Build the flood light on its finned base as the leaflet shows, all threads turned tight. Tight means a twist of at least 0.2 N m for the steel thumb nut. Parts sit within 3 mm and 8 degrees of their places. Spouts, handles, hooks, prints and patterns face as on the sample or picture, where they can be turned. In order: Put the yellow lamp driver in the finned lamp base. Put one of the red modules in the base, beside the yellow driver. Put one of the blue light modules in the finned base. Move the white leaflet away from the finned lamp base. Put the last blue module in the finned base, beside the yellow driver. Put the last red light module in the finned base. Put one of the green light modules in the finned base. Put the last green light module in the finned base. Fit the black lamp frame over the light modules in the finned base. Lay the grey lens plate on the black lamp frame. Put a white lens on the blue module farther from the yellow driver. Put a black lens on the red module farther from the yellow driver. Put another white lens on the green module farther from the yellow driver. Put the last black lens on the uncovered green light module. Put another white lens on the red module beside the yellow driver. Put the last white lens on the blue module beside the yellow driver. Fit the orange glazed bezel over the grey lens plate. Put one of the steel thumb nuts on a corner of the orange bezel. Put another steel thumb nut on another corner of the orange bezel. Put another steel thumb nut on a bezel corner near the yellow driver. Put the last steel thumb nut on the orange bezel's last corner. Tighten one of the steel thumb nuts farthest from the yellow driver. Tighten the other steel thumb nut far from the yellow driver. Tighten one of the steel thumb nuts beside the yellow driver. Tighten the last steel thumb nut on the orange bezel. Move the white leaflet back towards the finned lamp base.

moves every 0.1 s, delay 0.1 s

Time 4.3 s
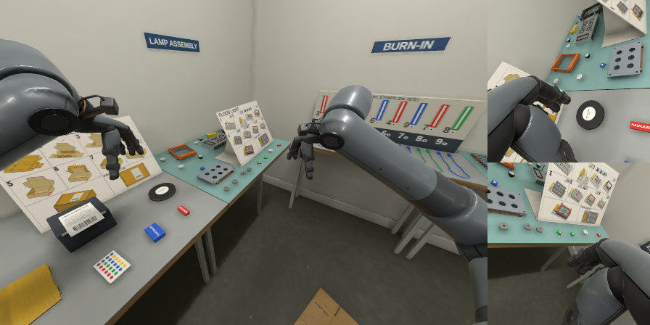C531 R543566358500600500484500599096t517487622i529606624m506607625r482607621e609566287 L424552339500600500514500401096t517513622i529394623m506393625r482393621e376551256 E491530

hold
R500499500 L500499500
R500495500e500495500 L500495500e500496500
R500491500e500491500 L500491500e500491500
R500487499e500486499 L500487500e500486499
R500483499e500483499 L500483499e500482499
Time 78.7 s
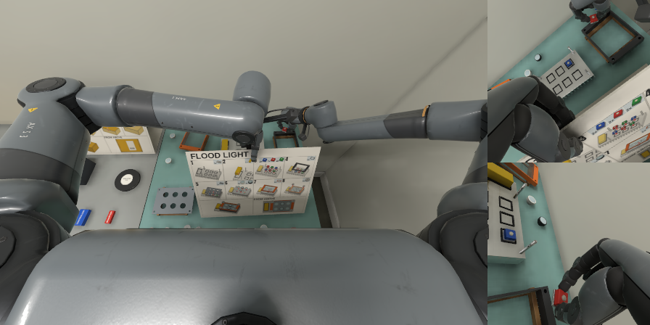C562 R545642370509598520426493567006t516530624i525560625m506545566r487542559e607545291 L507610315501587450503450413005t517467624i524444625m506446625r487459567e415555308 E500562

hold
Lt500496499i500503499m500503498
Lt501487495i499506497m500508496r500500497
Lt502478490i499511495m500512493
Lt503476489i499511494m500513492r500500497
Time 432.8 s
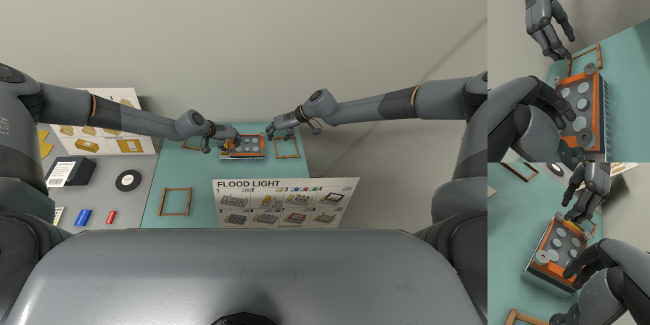C562 R540641356501600500401501516047t517516623i527581625m506578625r487540567e600540299 L484646345505600501416505447035t517479623i526426625m506427624r487460564e401542301 E500562

R564489500 L503487497496470500500
R561490501499501499500i500499500 L505481496495467501500e524464508
R549491500 L510472488493466502500e525464505
R533494499 L515466478491468504500e522467502
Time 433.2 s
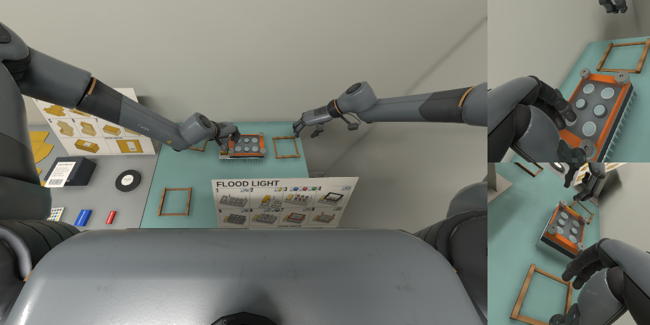C562 R566636355502600500402502517046t517516623i526578625m506578625r487540567e609536288 L486638344505600496450499413036t517479623i526427625m506427624r487460566e409527304 E500562

R517497499 L521463470490475505500e517471499
L525463465489483505500e523469498
L528463464488489504500e529464496
R499500501500500499500 L530464464489494503500e530463493
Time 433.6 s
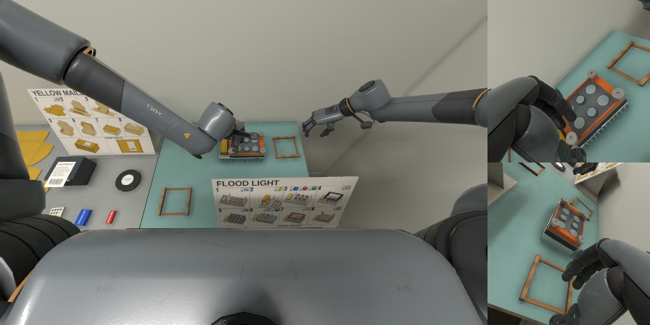C562 R573635356502600500402502517046t517516623i526578625m506578625r487540567e611536286 L495622331502598483483483403036t517479623i526427625m506427624r487460566e418514305 E500562

L532465464489497503500
R500500499 L533465464489499503500
L535467464489500502500
L538469465489500502500
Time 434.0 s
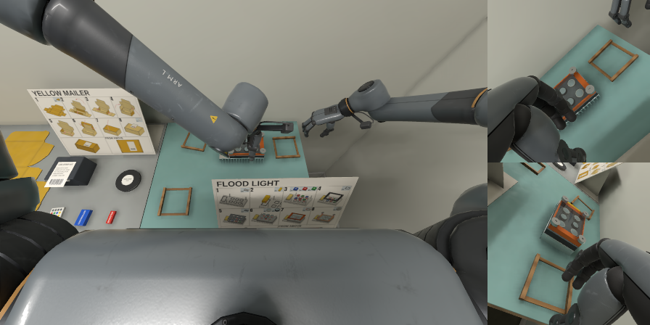C562 R573635355503600500402503517046t517516623i526578625m506578625r487540567e611535286 L508607315499595467490467406036t517479623i526427625m506427624r487460566e430499301 E500562

L542473468489500502500
L543478471489499502500
L536484477491499502500
L525489484494500501500e520501500
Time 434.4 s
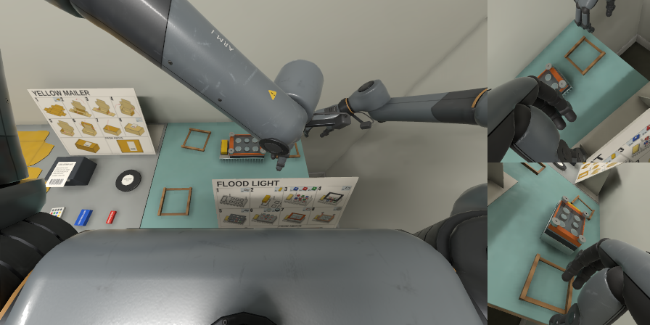C562 R573635355503600500402503517046t517516623i526578625m506578625r487540567e611535286 L525596301497588453493453412036t517479623i526427625m506427624r487460566e442496300 E500562

L512494492497500500500
hold
hold
hold
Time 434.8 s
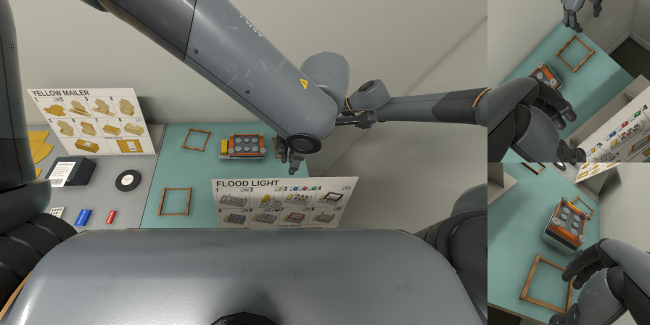C562 R573635355503600500402503517046t517516623i526578625m506578625r487540567e611535286 L530593298496586450493450414036t517479623i526427625m506427624r487460566e448496300 E500562

hold
hold
L501499499
hold
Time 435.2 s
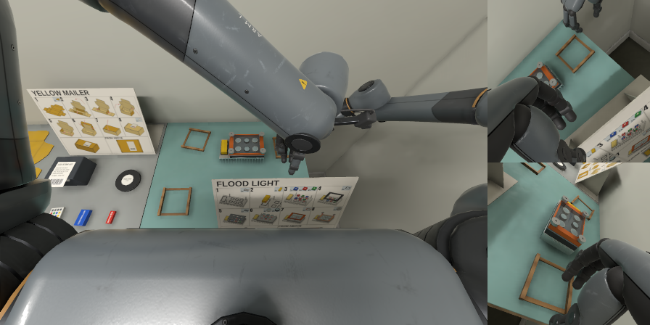C562 R573635355503600500402503517046t517516623i526578625m506578625r487540567e611535286 L530593298496586450493450414036t517479623i526427625m506427624r487460566e447496300 E500562

L500500499
hold
hold
hold
L499511497t500496500i500505500m500505500e501508500
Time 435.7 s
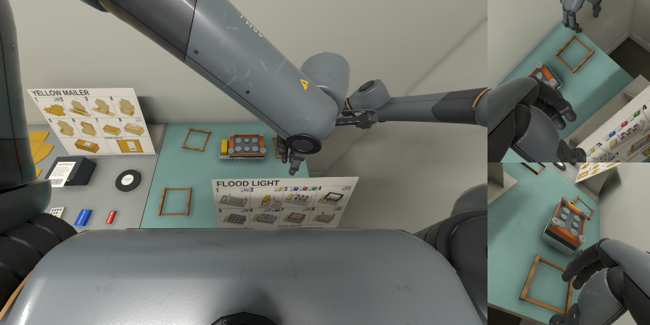C562 R573635355503600500402503517046t517516623i526578625m506578625r487540567e611535286 L530593298496586450493450414036t517479623i526427625m506427624r487460566e448496300 E500562

L499522494e506511502
L500528490m500504500e512509504
L501529488t500497500
L500527488t501490498i500505499m500505498r500500498
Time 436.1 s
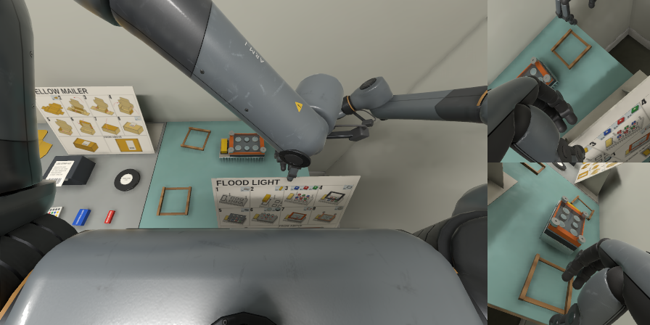C562 R573633355503600500402503517046t517516623i526578625m506578625r487540567e612534285 L530601295496586450493449414027t517476623i525432625m506432624r487460566e451497301 E500562

L500520489t500501500i500501500m500501500r500500501
L500512493t500495499i500503499m500503499r500500499
L499507496501500500500t500504501i500498500m500497501r500500501
L499503498
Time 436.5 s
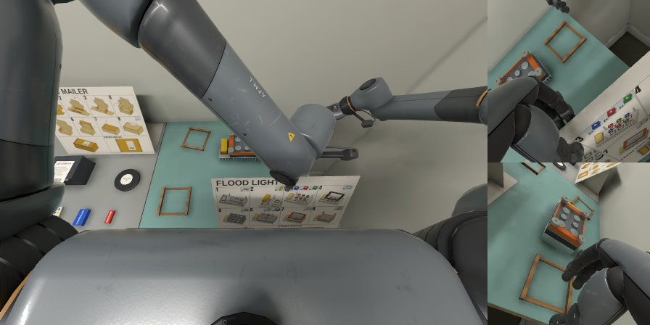C562 R573633355503600500402503517046t517516623i526578625m506578625r487540567e611534286 L530609291496586450493450414021t517471622i525435624m506434624r487460566e455500303 E500562

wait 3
L500500500
Lt500498500i500501500m500502500
Lt500496500i500503500m500505500
L500500500
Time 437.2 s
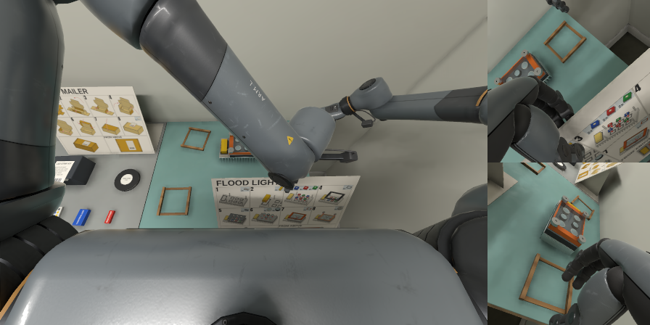C562 R573633355503600500402503517046t517516623i526578625m506578625r487540567e611534286 L530609290496587450493450414024t517473623i525433624m506433624r487460566e456500303 E500562

Lt500496500i500503500m500505500
Li500503500m500505500
Lt500497500i500503500m500505500
Lt499497500i500503500m500505500
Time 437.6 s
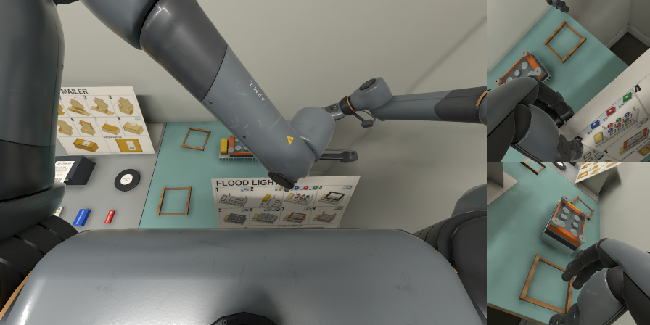C562 R573633355503600500402503517046t517516623i526578625m506578625r487540567e611534286 L530609290496587450493450414015t517469623i525437624m506439625r487460566e456500303 E500562

Lt499497500i500503500m500505500
Lt500497500i500503500m500505500
Lt500497500i500503500m500505500
Lt500497500i500504500m500505500
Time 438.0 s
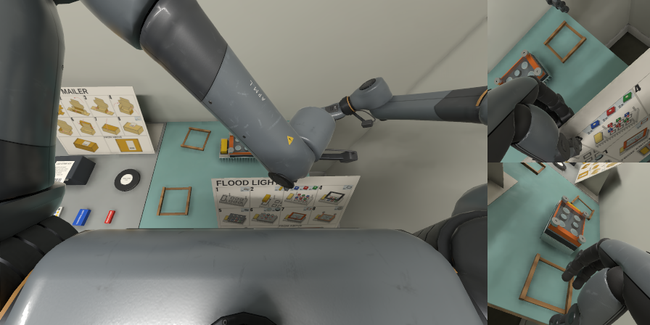C562 R573633355503600500402503517046t517516623i526578625m506578625r487540567e611534286 L530609290496587450493450414006t517466623i525440624m506445625r487460566e456501303 E500562

Lt500497500m500503500
L500500500t500496500i500504500m500500499
Lt500501500i500504500
Li500504500
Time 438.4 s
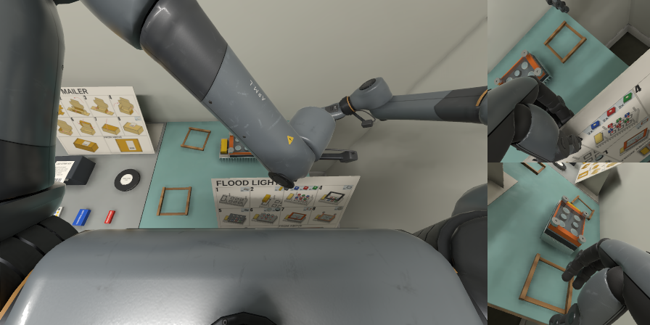C562 R573633355503600500402503517046t517516623i526578625m506578625r487540567e611534285 L530609290496587450493450414001t517463624i524444624m506447625r487460566e456501303 E500562

Lt500499500i500501500
Lt501489497i500503498m500505498r500500499
L499500499t502479493i499508496m500509496r500500497
Lt503474489i499511495m500512494
Lr500500497
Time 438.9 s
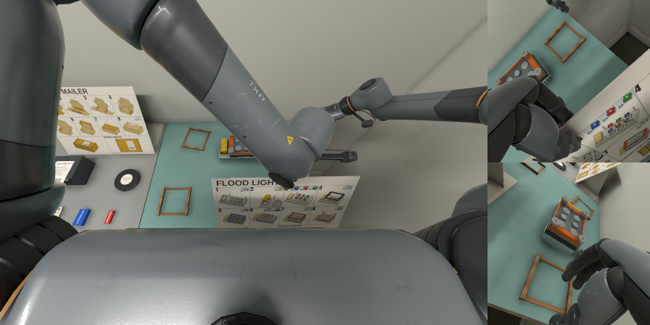C562 R573633355503600500402503517046t517516623i526578625m506578625r487540567e611534285 L530609290496587450493450414000t517462623i524446624m506448624r487460565e456501303 E500562

Lr500500497
Li499511495r500500497
Lr500500497
L500499498r500500497
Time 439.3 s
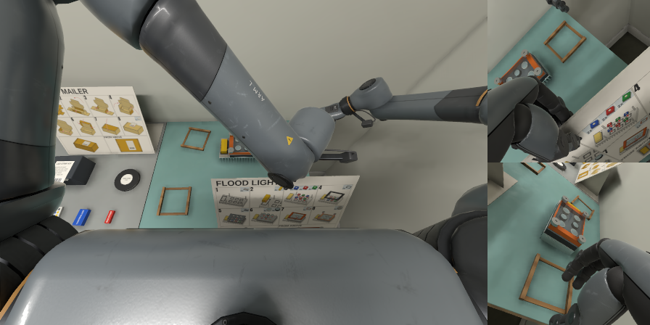C562 R573633355503600500402503517046t517516623i526578625m506578625r487540567e611534286 L530609290496587450493450414000t516461623i524446624m506448624r487460562e456500303 E500562

L500496495499500500500
L500494490r500499498
L501492487
L501491486
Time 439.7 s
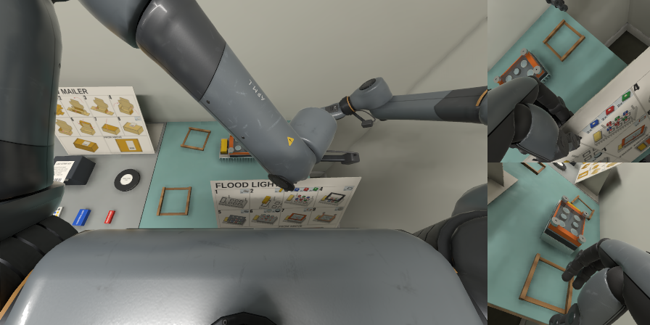C562 R573633355503600500402503517046t517516623i526578625m506578625r487540567e611534285 L530608288496586449493449414000t516461623i524446624m506448624r487459559e456500302 E500562

L500490486r500499499
L500489490
L500488495
L496486503e491493495
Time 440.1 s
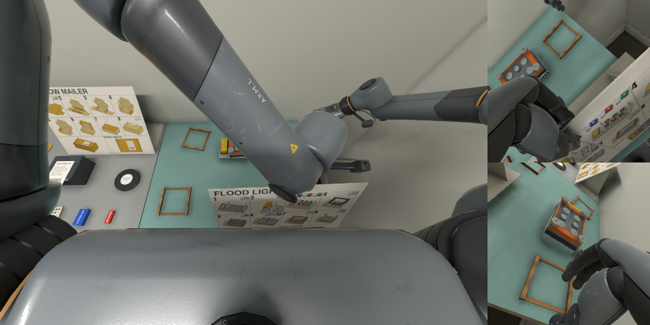C562 R573633355503600500402503517046t517516623i526578625m506578625r487540567e611534286 L530604283496586450493450414000t516461623i524446624m506448624r487458557e455497301 E500562

L488483511
L482484517
L477490521500499500500
L474496524
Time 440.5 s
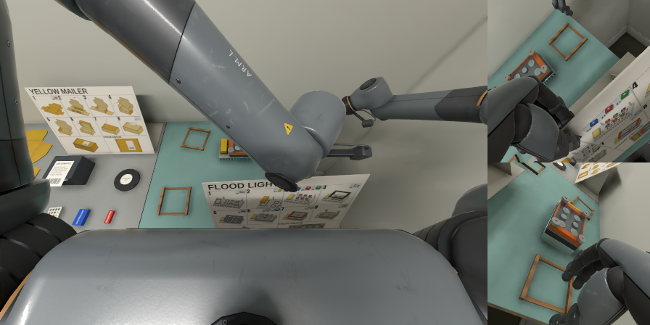C562 R573633355503600500402503517046t517516623i526578625m506578625r487540567e611534285 L526597287496586450493450414000t516461623i524446624m506448624r487458557e447494299 E500562

L475499525
L476500524499499500500
L476502524e476502498
L477507522
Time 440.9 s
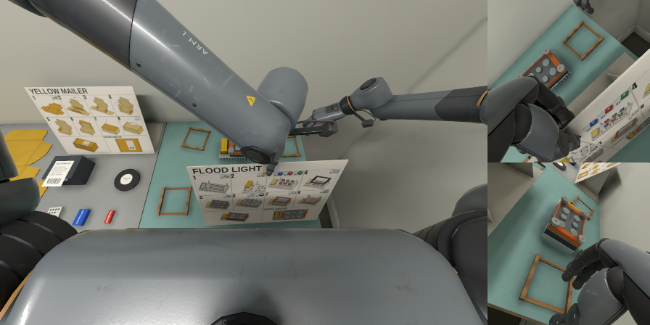C562 R573633355503600500402503517046t517516623i526578625m506578625r487540567e612534285 L515597297497586450494449414000t516461623i524446624m506448624r487458557e435495299 E500562

L481513518500499500500
L488513512
L495507505
hold
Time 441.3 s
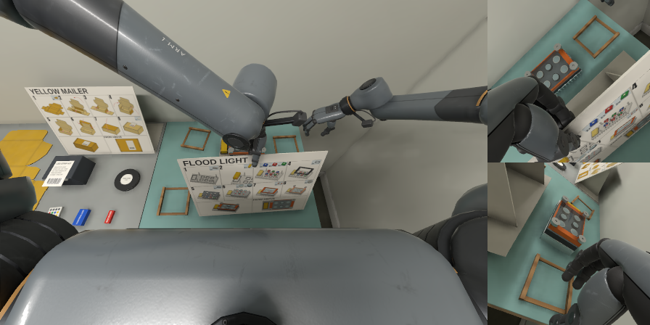C562 R573633355503600500402503517046t517516623i526578625m506578625r487540567e612534285 L507602305498586449495449414000t517461623i524446624m506448624r487458557e429498299 E500562

L501499499
hold
L500501500501500501500
L500505499
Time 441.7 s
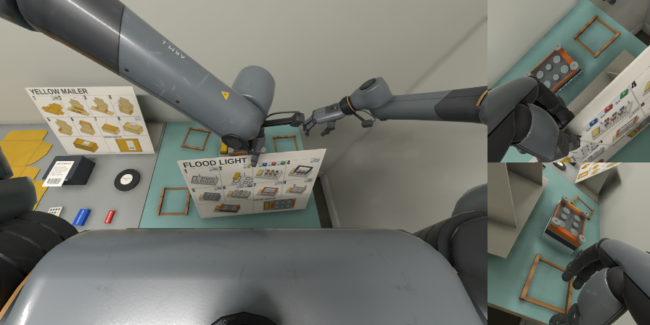C562 R573633355503600500402503517046t517516623i526578625m506578625r487540567e611534286 L507602305498586449495449414000t517461623i524446624m506448624r487458557e429498300 E500562

L500507502
L500507508
L500507512
L499508514i499511496m500512494r500499499
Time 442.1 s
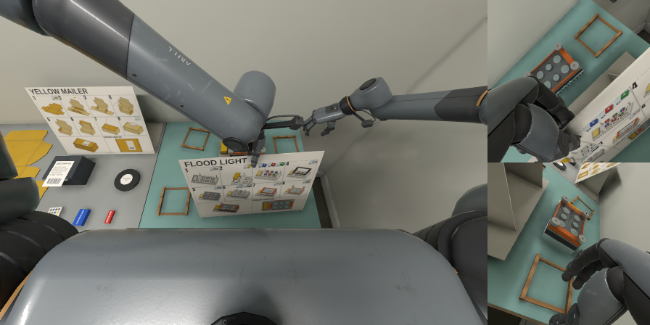C562 R573633355503600500402503517046t517516623i526578625m506578625r487540567e611534285 L507605307497587450496450413000t517461623i524446624m506448624r487458557e430499301 E500562

L499508513
L499508511
L499506506
hold
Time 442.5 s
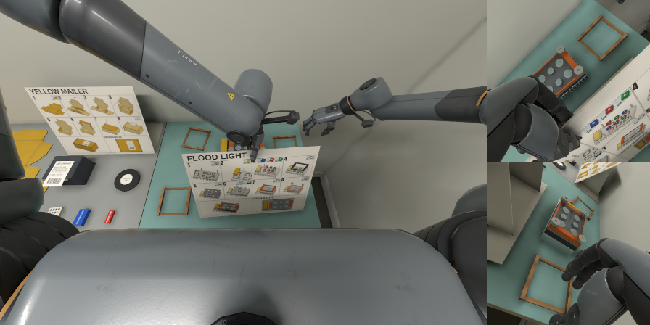C562 R573633355503600500402503517046t517516623i526578625m506578625r487540567e612534285 L507608313497587450495450414000t516461623i524446624m506448624r486457556e431502303 E500562

hold
hold
L500500499
L500501499500499500500t502488496i500505498m500506497
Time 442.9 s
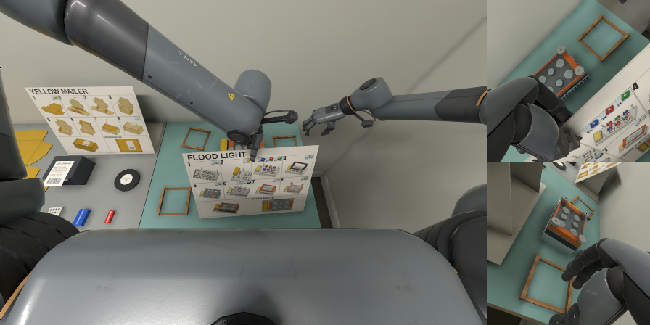C562 R573633355503600500402503517046t517516623i526578625m506578625r487540567e611534285 L506609314497587450496450413000t516461623i524446624m506448624r486457556e431503303 E500562

L500502499t501500500i500501500m500501500
L499502499t500501500i500499500m500499500
Lt500501500i500498500m500498500
Lt500501500i500498500m500498500
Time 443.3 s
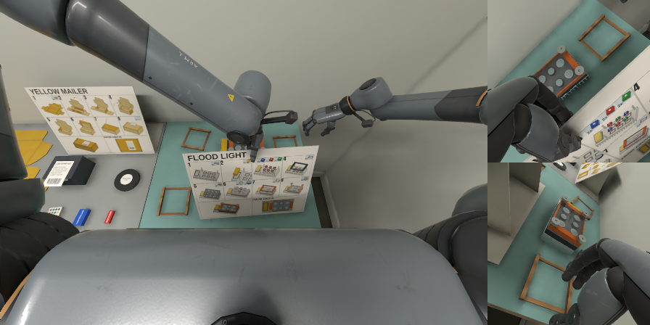C562 R573633355503600500402503517046t517516623i526578625m506578625r487540567e612534285 L506609314498587450496450413000t517463624i524446624m506447625r486457556e431503303 E500562

L500500499t500502500i500497500m500497500
L500498500t500508500i501491500m500489500r500502504
L500494503t500514500i501486500m500484500r500503506e500495497
L500487507t500517500i502484500m500482500r500502507
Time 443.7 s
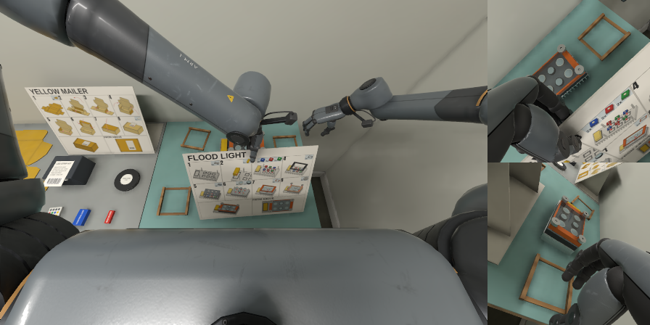C562 R573633355503600500402503517046t517516623i526578625m506578625r487540567e612534285 L506609313497587450496450414007t517465623i525441624m506443624r486457557e431503303 E500562

L500480511t500512500r500501506
L499475512r500500504
L499472510r500500503
L496470506
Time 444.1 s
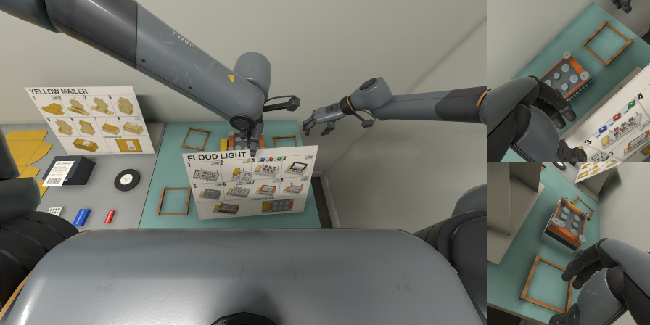C562 R573633355503600500402503517046t517516623i526578625m506578625r487540567e611534285 L506602318498587450496450413039t517481624i526426624m506425625r487460565e428500301 E500562

L491471502e486489487
L486476500e483490486
L482481499e481494487
L484488500e484497490
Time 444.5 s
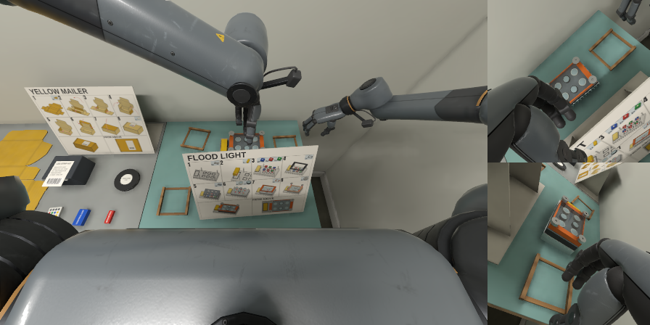C562 R573633355503600500402503517046t517516623i526578625m506578625r487540567e611534285 L502589319498587450496450413040t517482624i526425624m506425625r487460566e422496296 E500562

L492496500e494499496
hold
hold
hold
